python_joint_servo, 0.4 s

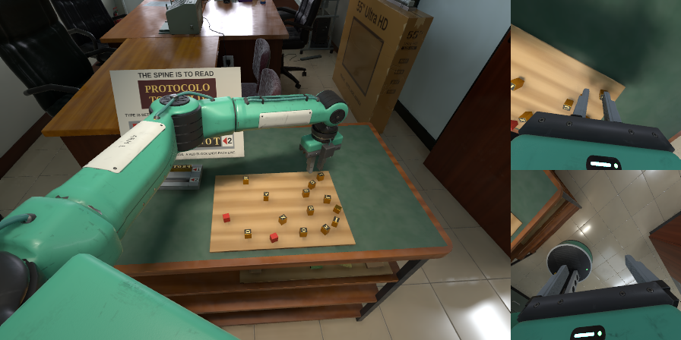R joints 154 79 -131 123 -69 103 -138, 404 -415 324, 0 0 -100, 0 -100 0, 110. L joints 81 19 -89 68 83 -85 -84, 708 99 59, -1 1 -100, 73 -68 -1, 26. Torso joints 557. Base. Head 25 45. Camera 129 32 601, 64 30 -71, 42 -91 0
right.servo_j([2.691, 1.381, -2.286, 2.146, -1.204, 1.800, -2.406])
right.gripper.move(0.110)
left.servo_j([1.412, 0.338, -1.557, 1.187, 1.445, -1.485, -1.469])
left.gripper.move(0.026)
torso.move(0.557)
base.move(0.000, 0.000, 0.000)
head.move(0.437, 0.783)

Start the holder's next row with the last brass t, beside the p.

right.servo_j([2.691, 1.380, -2.286, 2.146, -1.203, 1.800, -2.405])
left.servo_j([1.411, 0.285, -1.553, 1.131, 1.437, -1.479, -1.524])
